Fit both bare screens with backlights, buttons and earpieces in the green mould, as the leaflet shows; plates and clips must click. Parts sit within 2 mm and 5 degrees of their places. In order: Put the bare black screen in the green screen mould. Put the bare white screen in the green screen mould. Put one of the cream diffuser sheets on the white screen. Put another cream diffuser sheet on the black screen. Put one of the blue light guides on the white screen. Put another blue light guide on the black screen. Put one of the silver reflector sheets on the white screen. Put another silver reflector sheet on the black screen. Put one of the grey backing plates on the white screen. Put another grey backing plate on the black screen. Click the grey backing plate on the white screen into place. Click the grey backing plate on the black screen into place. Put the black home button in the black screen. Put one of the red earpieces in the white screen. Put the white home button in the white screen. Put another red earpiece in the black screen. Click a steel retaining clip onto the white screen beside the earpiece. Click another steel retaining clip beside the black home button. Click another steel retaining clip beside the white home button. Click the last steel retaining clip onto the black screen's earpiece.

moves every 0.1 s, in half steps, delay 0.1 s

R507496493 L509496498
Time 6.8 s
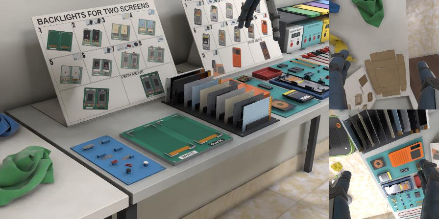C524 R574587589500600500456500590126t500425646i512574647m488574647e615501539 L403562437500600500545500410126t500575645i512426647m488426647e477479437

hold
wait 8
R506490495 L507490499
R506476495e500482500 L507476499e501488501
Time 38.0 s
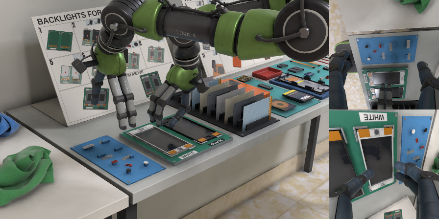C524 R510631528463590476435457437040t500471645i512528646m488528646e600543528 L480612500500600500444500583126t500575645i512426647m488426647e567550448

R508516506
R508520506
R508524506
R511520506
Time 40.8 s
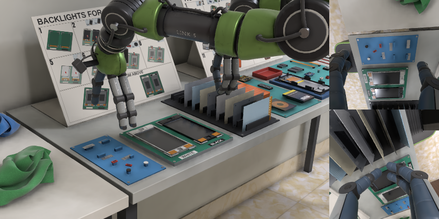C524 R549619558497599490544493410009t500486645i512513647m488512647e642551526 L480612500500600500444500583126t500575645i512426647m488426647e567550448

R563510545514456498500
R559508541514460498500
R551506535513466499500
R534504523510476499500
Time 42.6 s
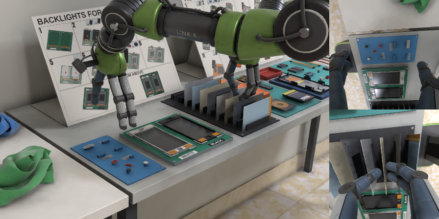C524 R561626566500600500568500427009t500486645i512513647m488512647e651550522 L480612500500600500444500583126t500575645i512426647m488426647e567550448

Rt500504500i500494500m500495500
Rt500505500i500495499m500494499
R501494499m500496499
R501470499t500501499m500499499
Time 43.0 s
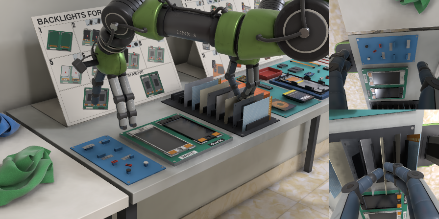C524 R561626566500600500568500427000t500491646i512507647m488507647e651550522 L480612500500600500444500583126t500575645i512426647m488426647e567550448

R500440500t500505497i500494497m500496498
R500406500t500508495i500491496m500493497
R497386497497504500500t500509495m500492497
R482392484494514500500
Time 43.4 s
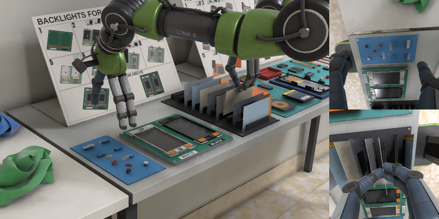C524 R561615566500600500568500427000t500492644i512505646m488506646e653550522 L480612500500600500444501583126t500575645i512426647m488426647e567550448

R460416469492526500500
R444452457489536500500t500508497
R434480452486542499500
R431496449486544499500
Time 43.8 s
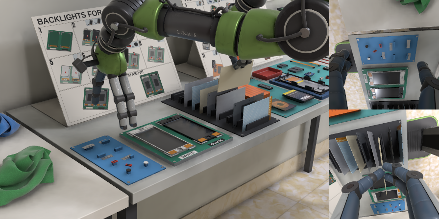C524 R554602561499600495556496417000t500492644i512505646m488506646e646551525 L480612500500600500444500583126t500575645i512426647m488426647e567550448

R431500449486546499500
R433502448486546499500
R433502448484546501500
R433502448486544502500
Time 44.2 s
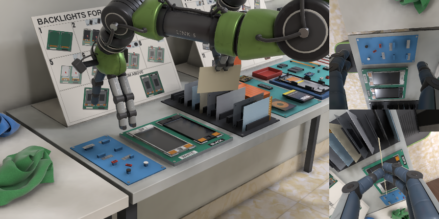C524 R542602552497599487532489406000t500492644i512505646m488506646e633551528 L480612500500600500444500583126t500575645i512426647m488426647e567550448

R433502448486544502500
R433502448486544499500
R431502449486546499500
R431502449486546499500
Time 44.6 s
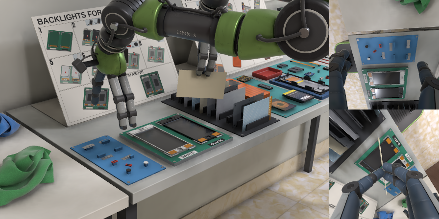C524 R530603543492598480507481402000t500492644i512505646m488506646e620549529 L480612500500600500444500583126t500575645i512426647m488426647e567550448

R434502449486544502500
R437504449484544501500
R440508452484544501500
R445516458486544499500
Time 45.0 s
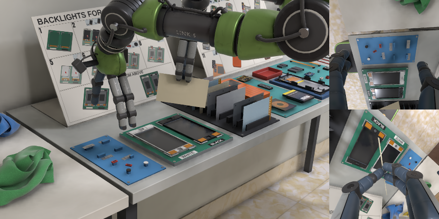C524 R518604534486596475481473406000t500492644i512505646m488506646e608546528 L480612500500600500444500583126t500575645i512426647m488426647e567550448

R452524463486544499500
R459534467487546501500
R467542470486546502500
R475552476486546502500
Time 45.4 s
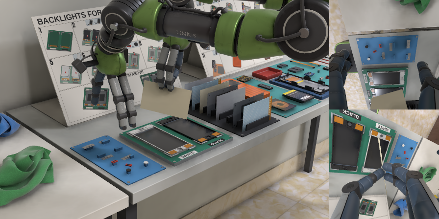C524 R509609528479594472457466417000t500492644i512505646m488506646e599542528 L480612500500600500444500583126t500575645i512426647m488426647e567550448

R482558484486544502500
R491562490487540501500
R496556496489534500500
R500538497493522501500
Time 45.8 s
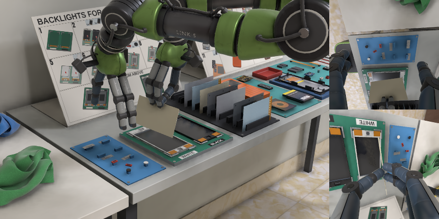C524 R505619525471591471438459433000t500492644i512505646m488506646e594540528 L480612500500600500444500583126t500575645i512426647m488426647e567550448

R503518500
hold
hold
hold
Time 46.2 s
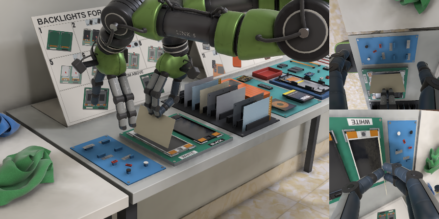C524 R505622525469591471433458439000t500492644i512505646m488506646e594540528 L480612500500600500444500583126t500575645i512426647m488426647e567550448

R504500499503502503500
R504504496504506504500
R504508496
R504510499
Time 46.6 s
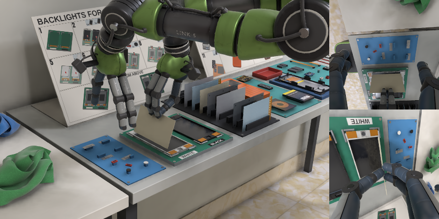C524 R505623524467590474433457439000t500492644i512505646m488506646e595541528 L480612500500600500444500583126t500575645i512426647m488426647e567550448

R504510499
hold
R504502496
hold
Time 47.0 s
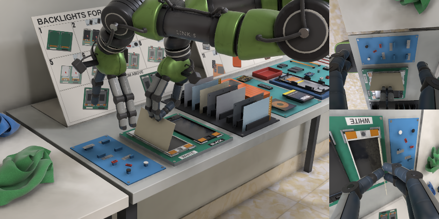C524 R506624524466590474433457440000t500492644i512505646m488506646e595540528 L480612500500600500444500583126t500575645i512426647m488426647e567550448

R502500496499498499500
R499500499497498497500t500506497i500495498m500494497
R500500500499500499500t500502499i500498499m500498499
R506500503501502501500t500499500i500501500m500501500
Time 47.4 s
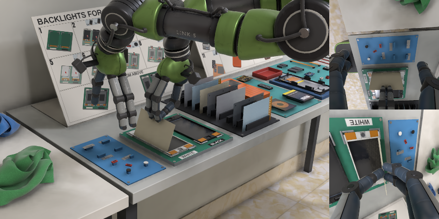C524 R506625524468591473432458440000t500492644i512505646m488506646e594540528 L480612500500600500444500583126t500575645i512426647m488426647e567550448

R512502508t500498500i500502500m500502500
R521506514503500503500t500497500i500503500m500503500
R525516518t500496500i500504500m500504500
R525524521t500488500i500513500m500513500
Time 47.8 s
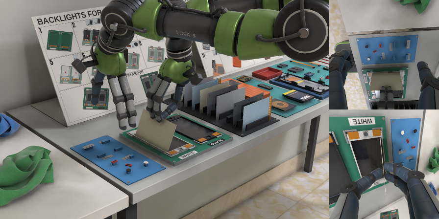C524 R508626526466591474433458439003t500488645i512509646m488509646e597541528 L480612500500600500444500583126t500575645i512426647m488426647e567550448

R522530521i500513500m500513500
R522536518t500492500
R516536512i500505500
R512534508t500499501
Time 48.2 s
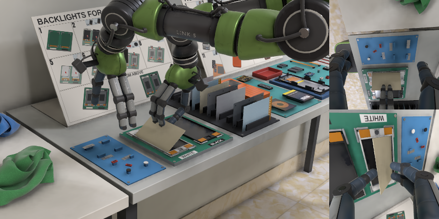C524 R511632529466591474433458439026t500478645i512521646m488521646e598542529 L480612500500600500444500583126t500575645i512426647m488426647e567550448

R508524506
R510514507
R510506507
R511498509500498500500
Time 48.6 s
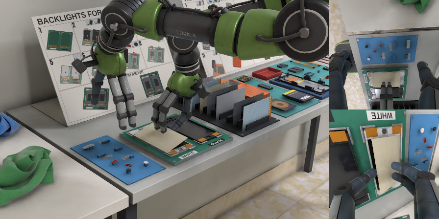C524 R512635530466590474433458439027t500477646i512522646m488522646e598542529 L480612500500600500444500583126t500575645i512426647m488426647e567550448

R510476507503488500500
R508450506507474499500t500505500i500496500m500497500
R505428506513464499500i500495500m500496500
R507420507514458498500t500506500m500496500
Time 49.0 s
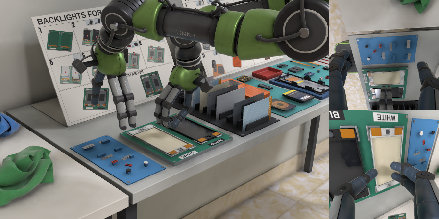C524 R513629531470591473440460430022t500481646i512519646m488520646e602543529 L480612500500600500444500583126t500575645i512426647m488426647e567550448

R512426513514456498500t500505500i500495500m500496500
R516436520513454499500t500504500i500495500m500496500
R523452531513454499500m500496500
R527462541514454501500t500502499i500499500m500499500
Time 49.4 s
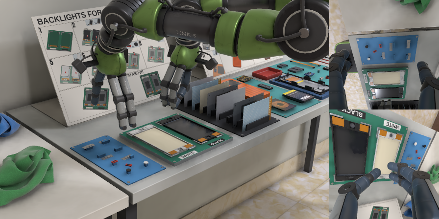C524 R515618534477594474461467414012t500486646i512514646m488515646e606545529 L480612500500600500444500583126t500575645i512426647m488426647e567550448

R533478551516454499500t500505498i500497499m500497499
R536488557516454499500t500502500i500499500m500499500
R540498561514454498500t500504499i500497499m500497499
R541504565514454498500t500497501i500500501m500499501
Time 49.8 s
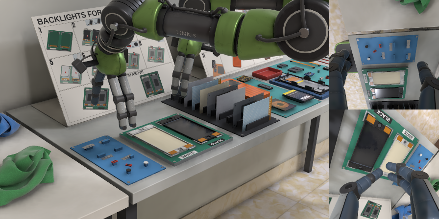C524 R521615543485596477486475404006t500489645i512512646m488513646e612547530 L480612500500600500444500583126t500575645i512426647m488426647e567550448

R544508568514456498500t500497501
R544510568516456499500
R544510568516456499500
R545508567516454499500
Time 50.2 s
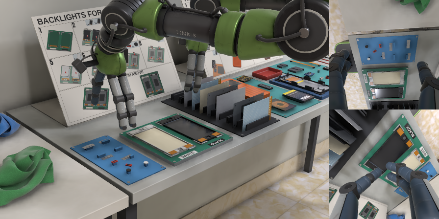C524 R528617555492598482512483402009t500487646i512512647m488513647e619549531 L480612500500600500444500583126t500575645i512426647m488426647e567550448

R544508568516454499500
R545508567514454501500
R544510568514454501500
R545510567516454499500
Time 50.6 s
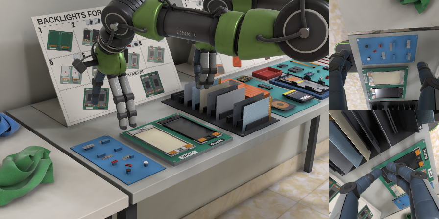C524 R536618567497599488538490408009t500486646i512512647m488513647e626550531 L480612500500600500444500583126t500575645i512426647m488426647e567550448

R544510568516456499500
R544510565514456498500
R540508561513460499500
R535506552513464499500
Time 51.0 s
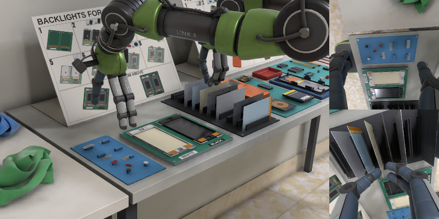C524 R543620579500600496560497420009t500486646i512512647m488513647e631551531 L480612500500600500444500583126t500575645i512426647m488426647e567550448

R524504535508476500500
hold
hold
hold
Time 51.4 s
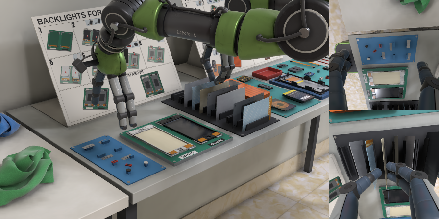C524 R546621583500600499568499427009t500486646i512512647m488513647e633551530 L480612500500600500444500583126t500575645i512426647m488426647e567550448

R501498499
hold
R500504497
R500516494
R500524494
R500528494
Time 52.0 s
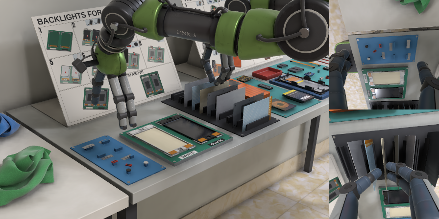C524 R546623583500600499568499427009t500486646i512512647m488513647e633551530 L480612500500600500444500583126t500575645i512426647m488426647e567550448

R500522497
hold
hold
hold
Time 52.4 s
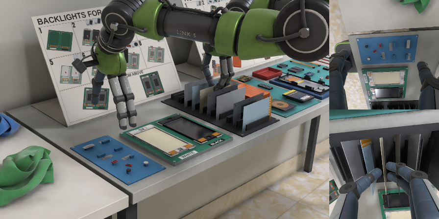C524 R545626582500600499568499427009t500486646i512512647m488513647e632551531 L480612500500600500444500583126t500575645i512426647m488426647e567550448

Rt500505500i500494500m500494500
hold
Rt500506500i500494500m500494500
Rt500501499i500498499m500499499
R501484499t500504498i500496498m500496498
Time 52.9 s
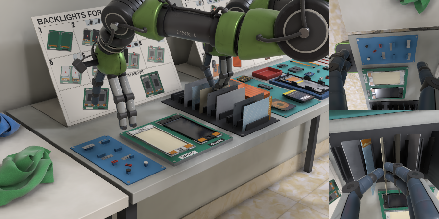C524 R545626582500600499568499427000t500491646i512507647m488507647e632551531 L480612500500600500444500583126t500575645i512426647m488426647e567550448

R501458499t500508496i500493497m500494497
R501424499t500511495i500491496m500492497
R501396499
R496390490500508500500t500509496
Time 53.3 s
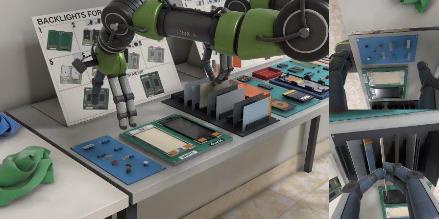C524 R545618582500600499568500427000t500493645i512506646m488506646e634551530 L480612500500600500444500583126t500575645i512426647m488426647e567550448

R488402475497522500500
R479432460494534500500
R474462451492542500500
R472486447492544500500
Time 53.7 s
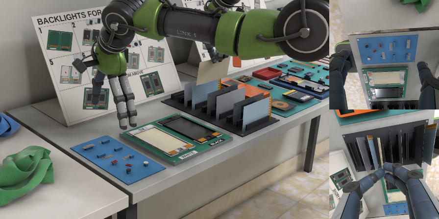C524 R543603578499600498558499419000t500496643i512503645m488504645e632551530 L480612500500600500444500583126t500575645i512426647m488426647e567550448

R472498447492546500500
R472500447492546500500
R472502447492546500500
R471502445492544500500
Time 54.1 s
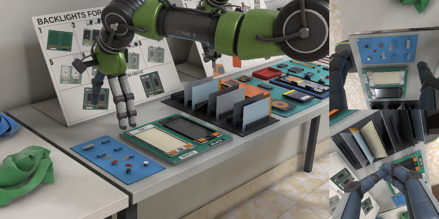C524 R538602569498600493535494406000t500496643i512503645m488504645e627550531 L480612500500600500444500583126t500575645i512426647m488426647e567550448

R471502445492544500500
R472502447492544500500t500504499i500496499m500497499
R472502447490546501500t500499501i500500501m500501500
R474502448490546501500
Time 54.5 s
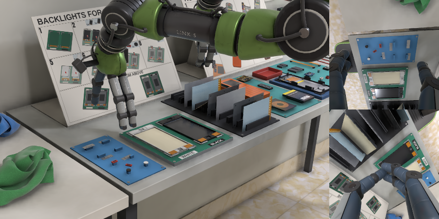C524 R533603560496599489509490401000t500496644i512504646m488504646e620549531 L480612500500600500444500583126t500575645i512426647m488426647e567550448

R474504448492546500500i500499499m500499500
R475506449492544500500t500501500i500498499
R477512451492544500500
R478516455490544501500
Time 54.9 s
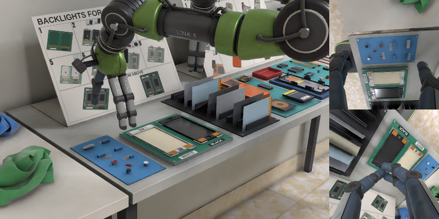C524 R528604551492599486482485403000t500495645i512504646m488505646e614548530 L480612500500600500444500583126t500575645i512426647m488426647e567550448

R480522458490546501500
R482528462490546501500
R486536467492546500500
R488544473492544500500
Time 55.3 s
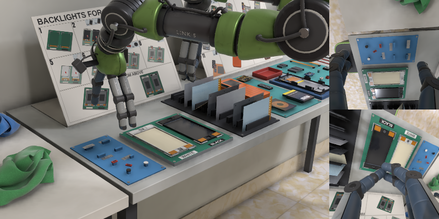C524 R524608544487598483457479412000t500495645i512504646m488505646e609546530 L480612500500600500444500583126t500575645i512426647m488426647e567550448

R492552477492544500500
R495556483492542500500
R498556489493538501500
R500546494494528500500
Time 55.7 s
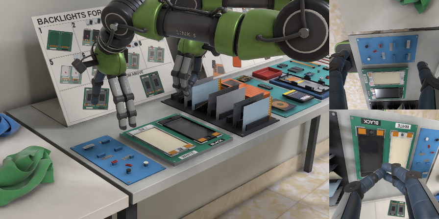C524 R522617540483597483436476427000t500495645i512504646m488505646e605545530 L480612500500600500444500583126t500575645i512426647m488426647e567550448

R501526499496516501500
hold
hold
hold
